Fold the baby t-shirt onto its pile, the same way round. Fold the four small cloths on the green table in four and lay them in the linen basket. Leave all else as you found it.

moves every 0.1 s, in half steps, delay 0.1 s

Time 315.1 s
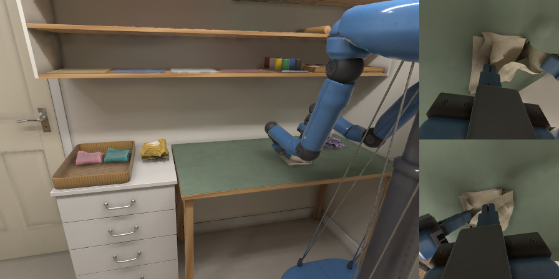C521 R642634581480597511596518520002e699595512 L623649567557581511580442515002e609600483

L500498500500500500516
L500496500
hold
hold
hold
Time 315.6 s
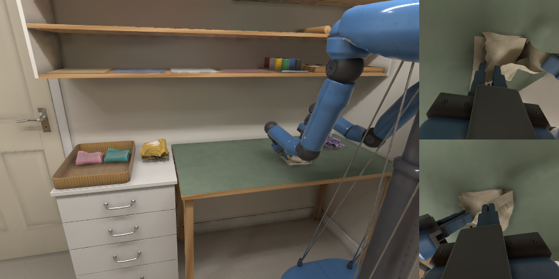C521 R642634581480597511596518520002e699595512 L623649567557581511580442515018e609600483

L496498499
L490498497
L485498496
L483498496
L483494496
R500498498 L481488497
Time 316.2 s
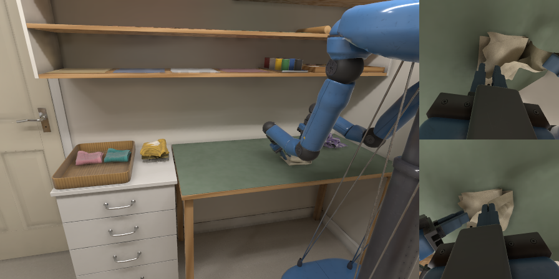C521 R642634581480597511596518520002e699595512 L620648566557581511580441515018e609600483

R497496492 L477482495
R494494485 L475476493
R491492477502500500500 L479472495
R486492472504500499500 L481472495500500500503
R485494468 L478476489499500504500
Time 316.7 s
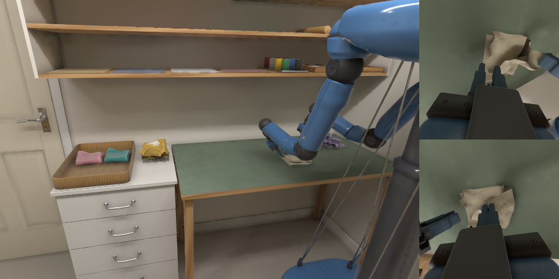C521 R640633577480597512596517520002e699596509 L613642565557581511580442515018e607600484

R487494467502500502500 L473480482497500508504
R490496469504500501500 L473482480497500510500
R491500467504500499500 L473480480498500512500
R493502467504500499500 L471480480498500512500
R493506467506502499500 L473482482497500510500
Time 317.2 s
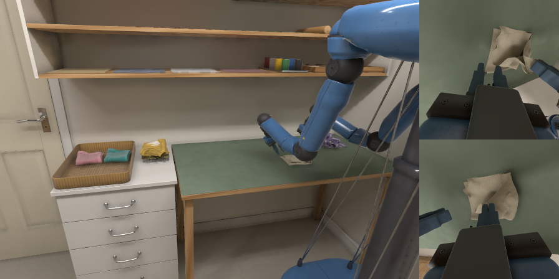C521 R637632568480597515597517520002e701598502 L606636560550586510585449516022e606600482

R493510467506502499500 L484490488497500506500
R493512467506500497500 L495496497498502502503
R494514471506500497500
R492518475505500495500
R491518479503500494500
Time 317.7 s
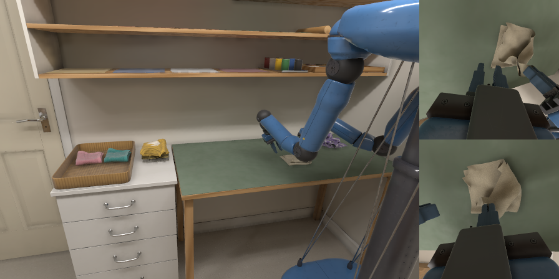C521 R635635560482596520597514520002e703600497 L603634558546588508587453516022e606600482

R490518485503502492500
R492516489501502494500
R493510493501500496500
hold
R500500500
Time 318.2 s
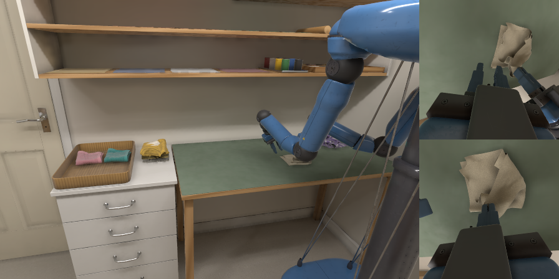C521 R632640556488597523598507519002e701600496 L603635558546588508587453516025e606600482

hold
R500500500
hold
R501494510498500500500
R503486520496500501500
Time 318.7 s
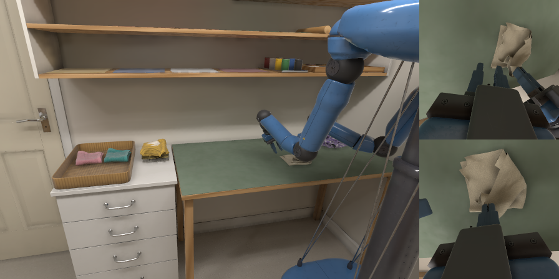C521 R633639557488597522598507519002e701600496 L603635558546588508587453516025e606600482

R506478531494500501500
R510476539494500501500
R512476541494498501500
R515480538492498501500
R520484540494500501500
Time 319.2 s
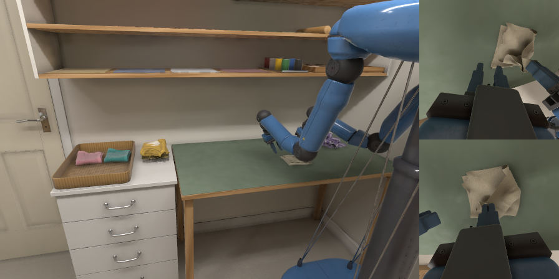C521 R635633567487598516598510520002e698597504 L603635559546588508587453516025e606600482

R524490539494500501500
R528492539494500499500
R532492538496500499500 L502500500
R535494535496500499500 L508498501500500502500
R539496531496500499500 L519496503501498504500
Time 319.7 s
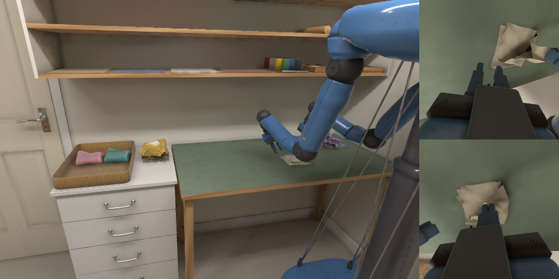C521 R643631577487598512598511519002e698596509 L603635559546588508587453516025e606600482

R540496527496500499500 L529496506501498506500
R540500523494500499500 L535496505501500506500
R541506518494500501500 L537494507501500506500
R543512516494500501500 L538494509501500508500
R544520514494500501500 L539494507501500508500
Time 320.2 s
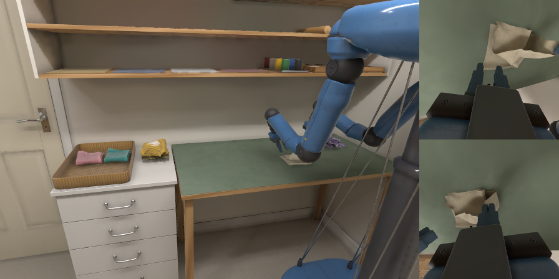C521 R655632584487599505598512518002e702595514 L613633560540591510590459516025e610601481

R542524514494498503500 L539494507501500506503
R542524512496498503500 L537494507501500506500
R542524510496500501500 L538494509501498506500
R540526509496500501500 L540494509501498506500
R538528509496500501500 L537494507501500506500
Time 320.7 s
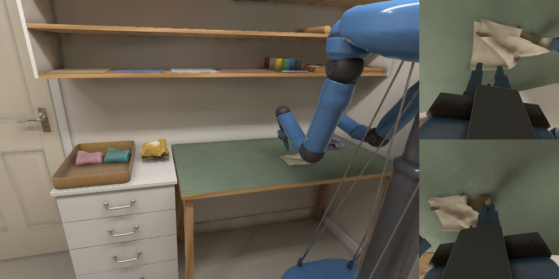C521 R666638587485599501597514519002e706596514 L623632562535593510592464517028e612601481

R536530509496500503500 L533496505501500506500
R533530507496500503500 L527496506501500506500
R531530506 L523496505501500504500
R525526505498500500500 L516496502500500502500
R519520503 L506498501
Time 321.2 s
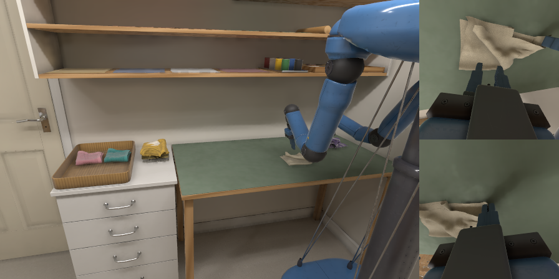C521 R676648589483599497597517518002e710596515 L631631564529595511594469517028e615601482

R512514502500500502500
R506508501 L500500500
hold
R500498500
hold
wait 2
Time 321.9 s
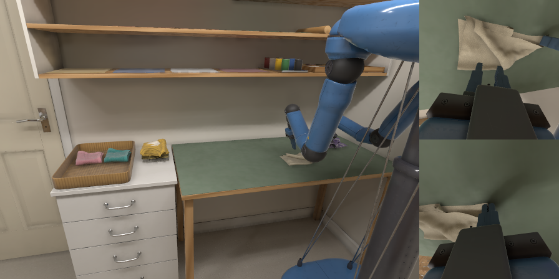C521 R678650589483598497597518518002e711596514 L631631564530595511594469517028e615601482

R500498500498500502500 L502500502500506502500
R500494500497498506500 L506500503501514504500
R502492500498498512500 L509500507503522506500
R502492502498500516500 L511500509503526508500
R502492502496502517500 L514500510503528508500
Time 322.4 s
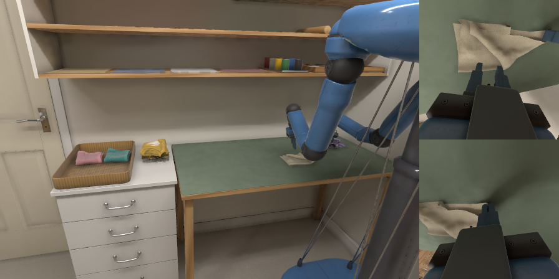C521 R678648590474597496595526518002e713596515 L633631565527596508596473502028e616600485

R502490502496500517500 L514500510503530508500
R502490502496500517500 L514502510505530507500
R502490500496500515500 L514500510505528505500
R502492500498500514500 L514502510503528506500
R502494502498500512500 L514502510503528508500
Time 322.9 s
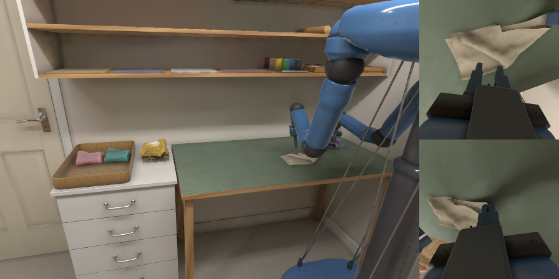C521 R678646590460591493590541517002e715596515 L637632568523597505594479474028e618598489

R500496500497500510500 L516502512503530508500
R500496500 L516504512505530507500
R502498500500500502500 L516504512505528507500
R500498500 L516502512503528508503
L516504510503528508500
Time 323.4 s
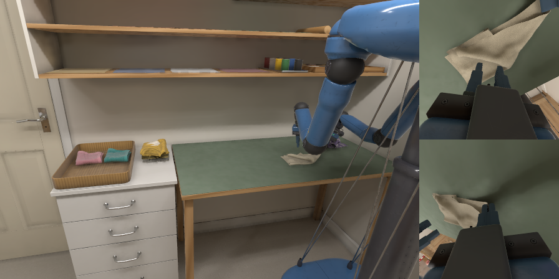C521 R679645590455589492588545516002e716596516 L641633571516599503584488448028e621596494

L516504510503530506500
L516504512501530506500
L518506512501528504500
L518508512499528504500
L518510514499530504500
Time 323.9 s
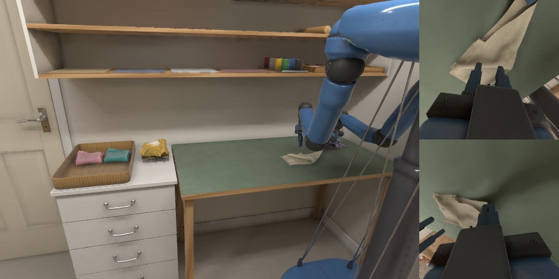C521 R679645590456589492588545517002e716596516 L645634574512599500569492428031e623595497

L518512514499530504500
L518514514497530505500
L518516514496530503500
L520516513498528502500
L520516513499528504500
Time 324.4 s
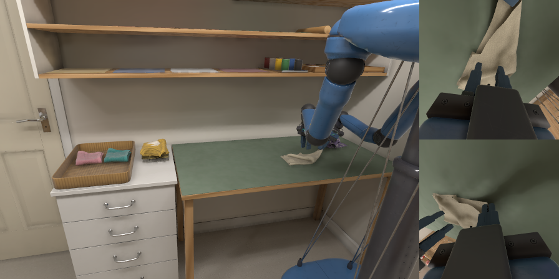C521 R678645590456589492588545517002e716596516 L651639579507600494543492410031e628590505

L520518511499530504500
L518516512499528504500
L516514512498522502500
L511510509500516502500
L507508505500512502500
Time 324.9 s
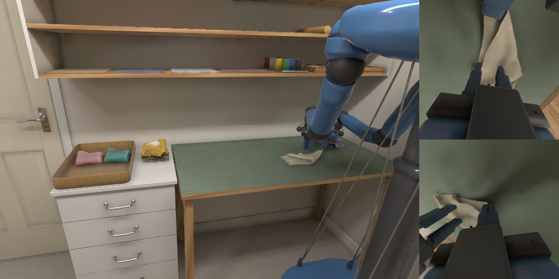C521 R679645590456589492588545517002e716596516 L656643581502600491522491403031e631586510

L504504501
hold
hold
hold
L504510501502500500500
L506520501
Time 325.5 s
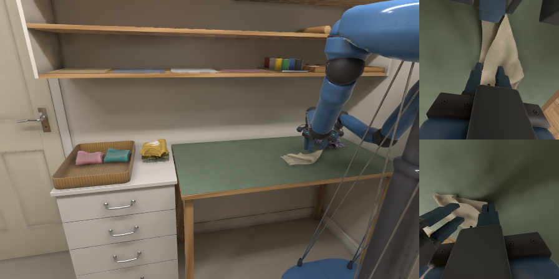C521 R678645590456589492588545517002e716596516 L657644582501600492518492402031e632586511

L504522499502500500500
L502520500
L500520500
L500516500
L500512500
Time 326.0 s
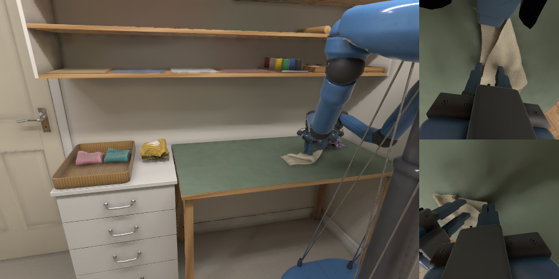C521 R679645590456589492588545517002e716596516 L657650582502600493518493402031e632586510

L500508500
L500504500
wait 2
L500500500500500500496
hold
L500498500
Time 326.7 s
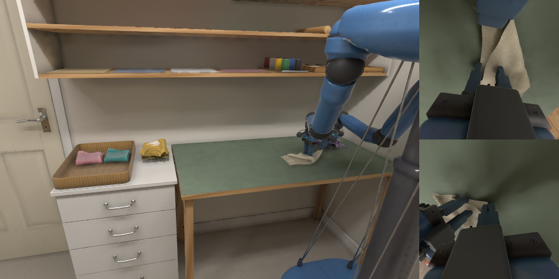C521 R678645590456589492588545517002e716596516 L657652582502600493518493402031e632585511

hold
hold
hold
L500500498500500500495
L501500496
L501500494500500500496
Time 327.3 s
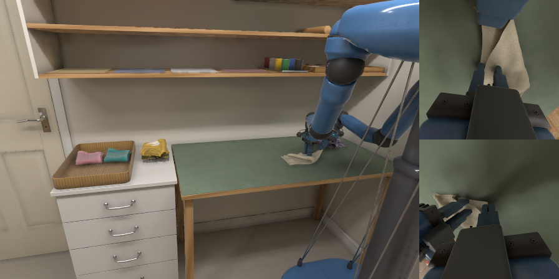C521 R679645590456589492588545517002e716596516 L657652582502600493518493402022e632586510

hold
L501498496500500500495
L501498496
L501500494500500500497
L501500494
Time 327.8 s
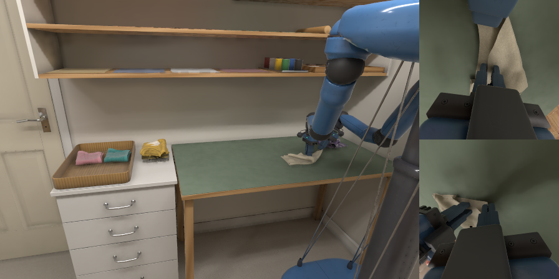C521 R679645590456589492588545517002e716596516 L658652581502600493518493402010e632587509

L501500496500500500497
L501500496
L501500494500500500495
L501500494
L501498496
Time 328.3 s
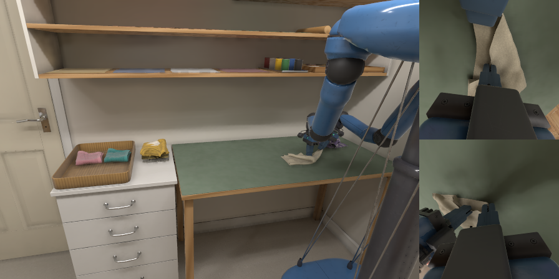C521 R679645590456589492588545517002e716596516 L658652579502600493518493402002e632588508

hold
L500500498
hold
hold
hold
R496490499 L500490498504494497500
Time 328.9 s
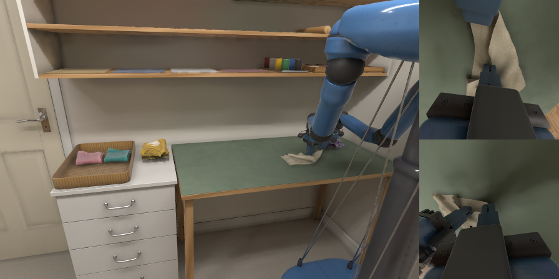C521 R678645590456589492588545517002e716596516 L658652579502600493518493402002e632588507

R492480497500500498500 L497480496507490493500
R490476497501500496500 L495478495509488489500
R488478498501500494500 L493480493507488489500
R487480496 L493480493507488489500
R488480498501500496500 L493478493507486489500
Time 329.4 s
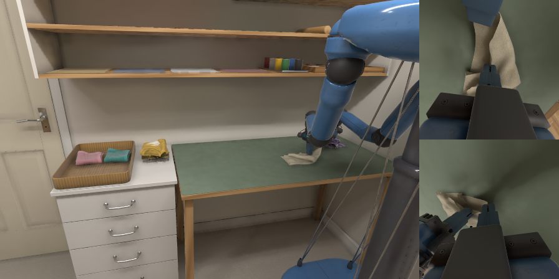C521 R676640589459591493589542517002e715596516 L657646577511599500529497404002e628592501

R485480496 L491476491507482489500
R483478496502500498500 L488474490507478489500
R481478495504500499500 L488474488507476489500
R481480495504500499500 L486476488505476489500
R489488495 L491486491503486494500
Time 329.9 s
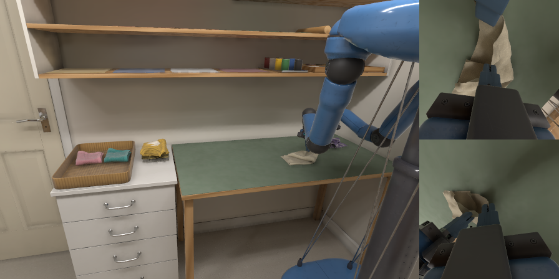C521 R671634588461592495590539518002e713596515 L654639575521597509547498412002e624597493

L497496496502496498500
hold
hold
L500498502
hold
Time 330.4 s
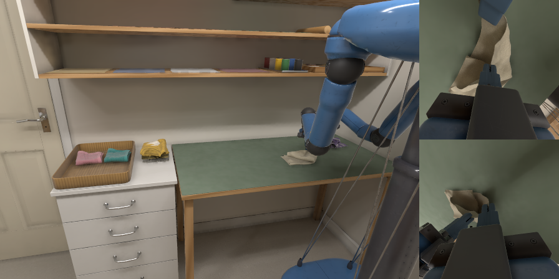C521 R671634588461592495590539518002e713596515 L653639574522597510549499413002e623597492

hold
R490492497502500500500 L493490493501488496500
R479484497504502497500 L484482486505478489500
R477484493504502497500 L479482483506476487500
R475486491504500499500 L479486483504474487500
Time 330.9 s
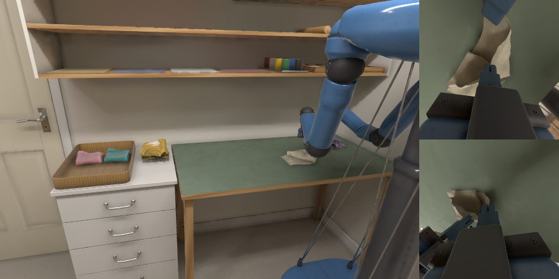C521 R667631588462592497591538518002e711596515 L650636572526595516560497420002e621599486

R475488491 L481490482502472488500
R475490493502500498500 L480494485500472486500
R475492493 L480496485498472484500
R471494492500500498500 L477496483498472484500
R471494492500500498500 L475498481498472486500
